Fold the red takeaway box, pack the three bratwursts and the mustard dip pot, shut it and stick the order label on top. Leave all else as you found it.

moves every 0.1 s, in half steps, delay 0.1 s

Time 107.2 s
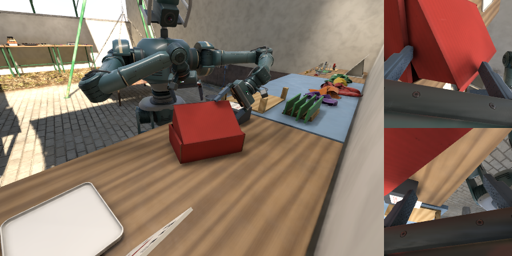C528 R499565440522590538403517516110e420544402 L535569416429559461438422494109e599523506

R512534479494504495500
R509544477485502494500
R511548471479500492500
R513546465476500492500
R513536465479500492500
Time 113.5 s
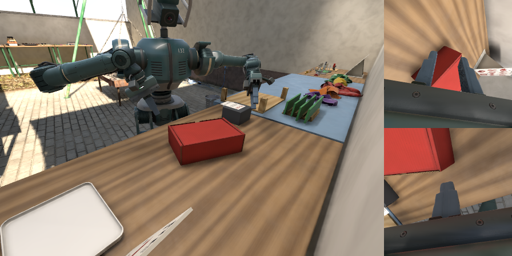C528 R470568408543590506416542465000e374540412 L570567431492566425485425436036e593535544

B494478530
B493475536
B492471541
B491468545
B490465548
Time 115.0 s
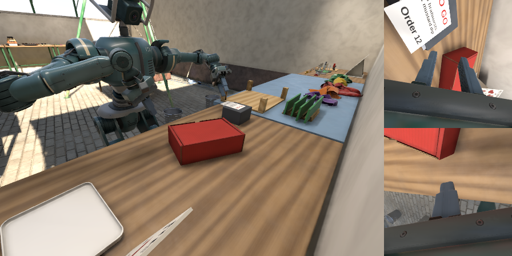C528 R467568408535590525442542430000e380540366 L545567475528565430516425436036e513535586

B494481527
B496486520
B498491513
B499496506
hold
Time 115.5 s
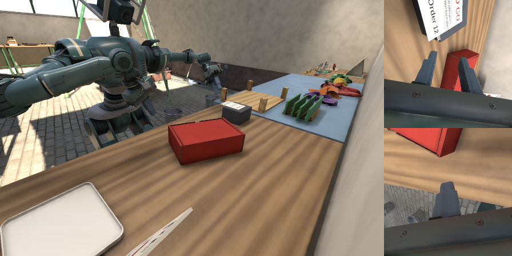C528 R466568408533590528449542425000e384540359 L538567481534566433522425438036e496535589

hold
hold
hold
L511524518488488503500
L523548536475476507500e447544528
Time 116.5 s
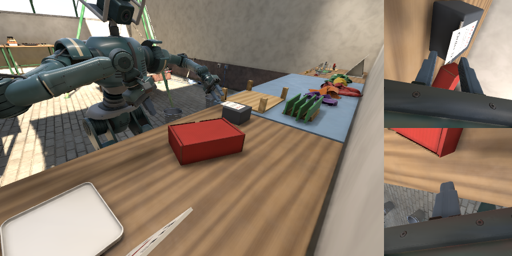C528 R466568408533590528449542425000e384540359 L544579491546552428538415463036e483542596

L500500500500500500500
hold
L505502496
L522512479e540476482
L540520462e571454467
L539518459499500502500e570452462
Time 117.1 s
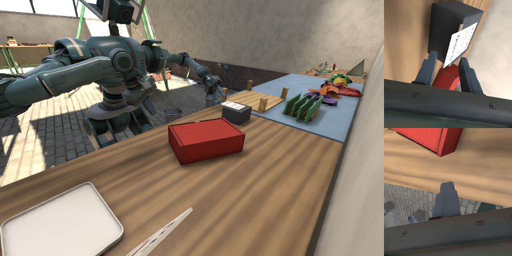C528 R466568408533590528449542425000e384540359 L547581488546552428538415463036e486540595

L528510468497500500464
L515500483
L505496494
L501492498
L501490498
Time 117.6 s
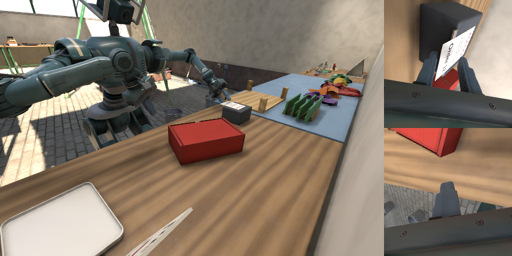C528 R466568408533590528449542425000e384540359 L552582483546552428538415463030e498533588

L501488498
L501488498
hold
L500492500
L504476498
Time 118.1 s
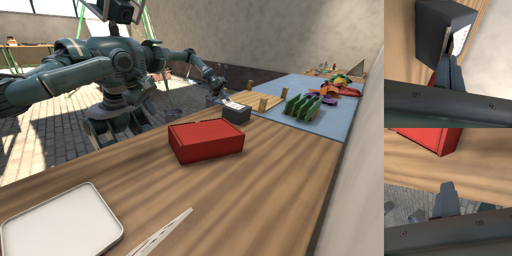C528 R466568408533590528449542425000e384540359 L552580483546552428538415463000e497533588

L504456498
L501440498
L496432502
L495426504e494496505
L494430505
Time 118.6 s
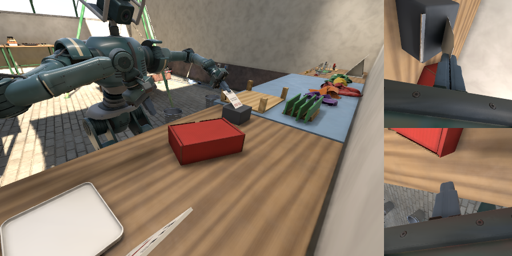C528 R466568408533590528449542425000e384540359 L552566483546552428538415463000e496533590

L495456504
hold
L501498498
hold
R501498498500504500522 L497500493
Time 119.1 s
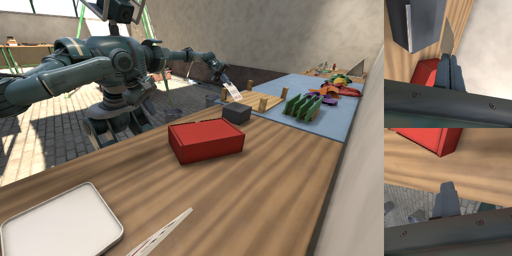C528 R466569408533590528449542425000e384539359 L552558483546552428538415463000e495533590

R509496484503530507500 L480494456502508501500
R518494471505556514500 L459488413503516500500
R521494464507570517500 L450484389503520500500e573456434
R523494462507572517500 L446484387501520498500e570458425
R523494462507572517500 L445484388501520498500
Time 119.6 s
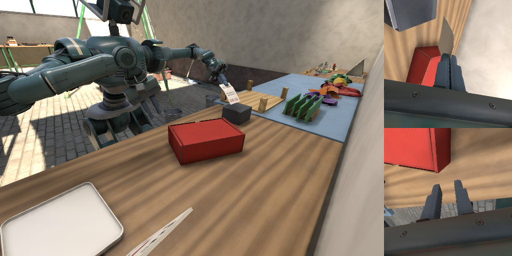C528 R470567402533592519420538453022e387538359 L544556465538553424534416458000e505526582

R523492462505572516500 L445484388501520498500
R521494464504572518500 L445488388502518501500
R523492465506572519500 L447488390502516501500e545460397
R523492465507572517500 L447490390500514500500e537466391
R523494462505572516500 L447492390500512500500e530474388
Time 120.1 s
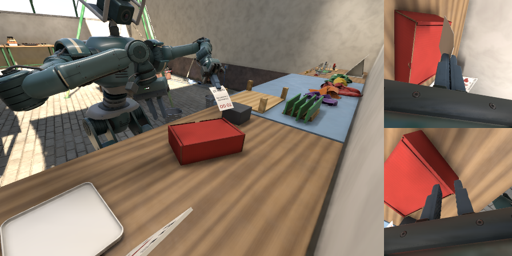C528 R476565392525597504404524515022e396535359 L530552436526554420526416451000e520515557

R523494462505572516500 L443500392499512502500e522486388
R521492464505572516500 L443508394497512500500e514494392
R521494464505572516500 L440528402496514502500
R521494464507572517500e538478513 L441548415495516504500
R523492465507572517500e537462514 L457570454496512502500
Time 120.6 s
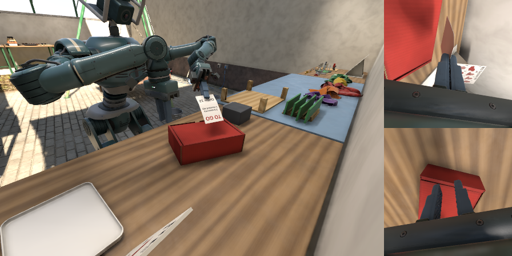C528 R482564382510600499432508573022e406531362 L515556408516554417521416450000e525512527

R527494470505566516500e537454517 L476580495497506500500
R551504498502542511500e556464528 L489576519
R576514528500516503500 L492562524
R589522545498502499500 L496550519
R589526545 L497540515
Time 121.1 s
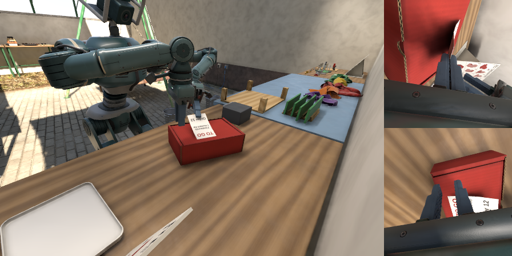C528 R495565381500600501465499594022e420523368 L509574408512552416519415450000e527527522

R583534546 L499522509
R576544545
R557550537
R537548524 L500500500
R517542510
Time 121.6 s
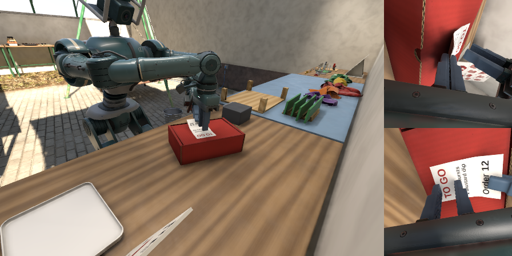C528 R514575392499600500465500594022e439526383 L509578409512552416519415450000e527532523

R505536504 L500500500500500500514
R500520500
hold
hold
L500498503
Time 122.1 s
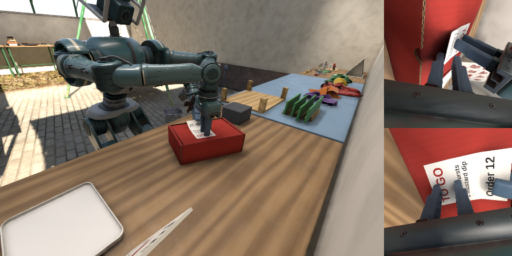C528 R515580393500600500464500593022e440530385 L509578409512552416519415450014e527532523

L496488512
L491478523
L488474531
R499504502 L493474537500500500536
R496494509 L522466548e496464559
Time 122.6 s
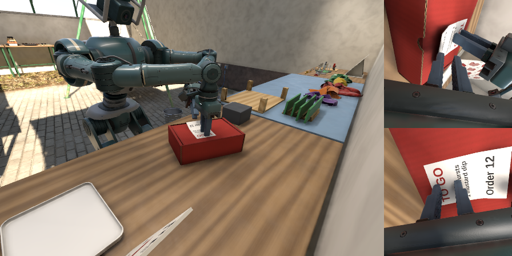C528 R515580393500600500464501593022e440530385 L507574415512552416519415450014e527530527

R491482519 L554460559502502497540
R485480534 L576458555506506492540
R481490543 L581464544508512489540
R485500538 L579470528509514487540e477416525
R489504532 L571478517511514485540e480428508
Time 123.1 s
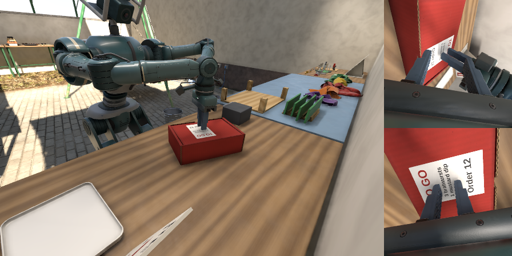C528 R512577400500600500464500593022e439528384 L523564428510555417511416446058e525516544

R490508527 L569480513510514483540e488464506
R493512520 L574478514510516483539e502516511
R496520509 L579478518513520482500e508540513
R499518504 L585478520514522481500
R500510500 L590474519514522478500
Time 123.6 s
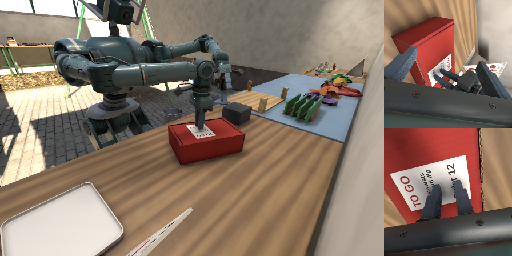C528 R510581405500600500464500593022e438530383 L543558432507561421490422438103e523511547

R492486497500500500538 L574478514510518483500
R477448491 L537490507504510491500
R454424481502500501540
R430430474502500501540
R416450469500500500540
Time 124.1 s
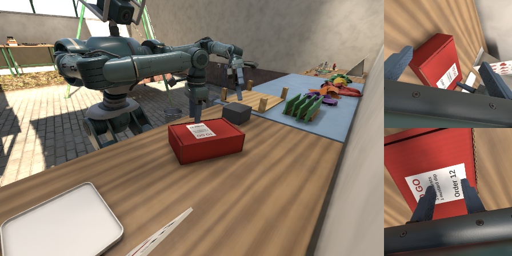C528 R503570403500600500464500593047e435526379 L555554434506565424476427436110e524515545

R410460467500500500540
R406464466502500501540 L500500500
R406464466500500503540e417480457
R406464466499500502532e413468464
R406466466e409474469
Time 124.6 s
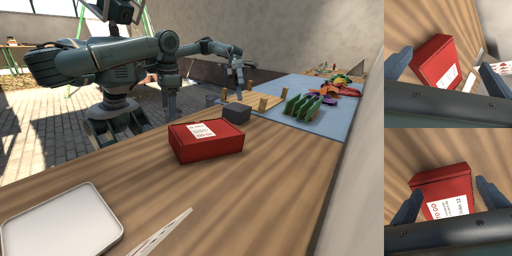C528 R480559394500600500464500593092e414522366 L555554434506565424476427436110e524515545

R426474473
R463486486
hold
hold
hold
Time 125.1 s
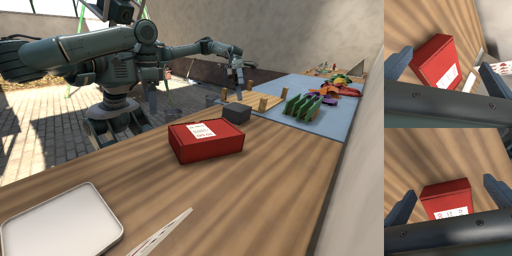C528 R468555390500600500464500593110e400518361 L555554434506565424476427436110e524515545

hold
hold
R499500502
L500500497
hold
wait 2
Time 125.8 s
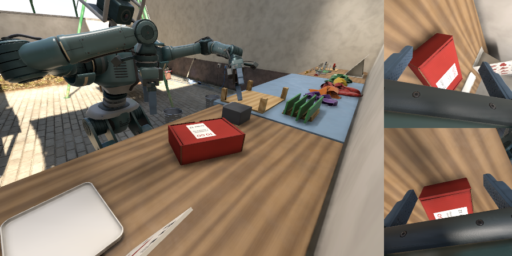C528 R467555390500600500464500593110e400518361 L555554434506565424476427436110e524515545

hold
hold
hold
hold
hold
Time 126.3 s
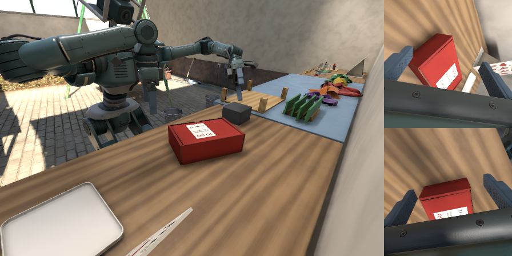C528 R467555390500600500464500593110e400518361 L555554434506565424476427436110e524515545

hold
hold
hold
hold
hold
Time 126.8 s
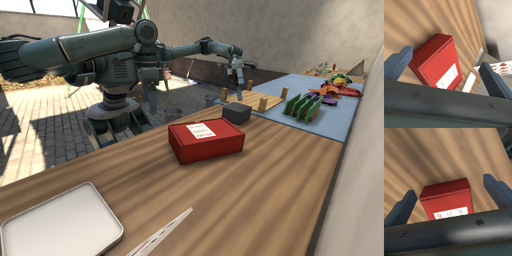C528 R467555390500600500464500593110e400518361 L555554434506565424476427436110e524515545

done
